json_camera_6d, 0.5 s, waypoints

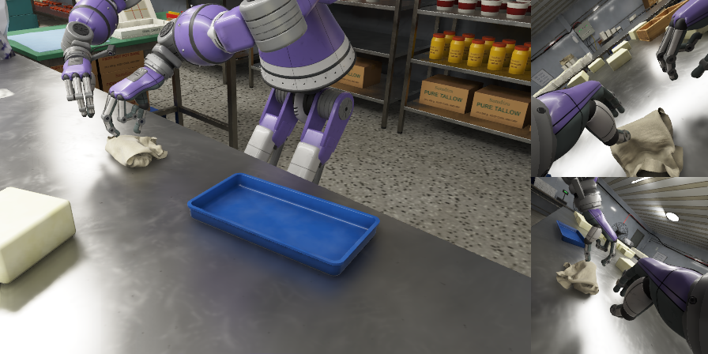R -418 -156 1150, 15 99 6, 18 4 -98, 24, tips 15 27 124, 24 66 125, 7 66 125, -10 40 66. L -303 -106 1057, -15 91 38, 76 -14 64, 36, tips 15 -21 124, 24 -73 126, 6 -73 126, -10 -40 66. Base. Camera 466, 0 -89 -46
{"right": {"position": [-0.418, -0.156, 1.150], "rotation": [0.973, -0.157, 0.169, 0.176, 0.035, -0.984], "gripper": 0.024, "thumb": [0.015, 0.027, 0.124], "index": [0.024, 0.066, 0.125], "middle": [0.007, 0.066, 0.125], "ring": [-0.010, 0.040, 0.066]}, "left": {"position": [-0.303, -0.106, 1.057], "rotation": [-0.635, -0.380, 0.672, 0.758, -0.138, 0.638], "gripper": 0.036, "thumb": [0.015, -0.021, 0.124], "index": [0.024, -0.073, 0.126], "middle": [0.006, -0.073, 0.126], "ring": [-0.010, -0.040, 0.066]}, "base": [0.000, 0.000, 0.000]}

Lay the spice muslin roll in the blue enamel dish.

{"right": {"position": [-0.418, -0.156, 1.150], "rotation": [0.973, -0.157, 0.168, 0.176, 0.035, -0.984], "gripper": 0.024, "thumb": [0.015, 0.027, 0.124], "index": [0.024, 0.067, 0.126], "middle": [0.007, 0.067, 0.125], "ring": [-0.010, 0.040, 0.065]}, "left": {"position": [-0.303, -0.103, 1.066], "rotation": [-0.606, -0.376, 0.701, 0.792, -0.206, 0.574], "gripper": 0.074, "thumb": [0.015, -0.002, 0.125], "index": [0.024, -0.090, 0.126], "middle": [0.006, -0.091, 0.126], "ring": [-0.010, -0.040, 0.066]}, "base": [0.000, 0.000, 0.000]}
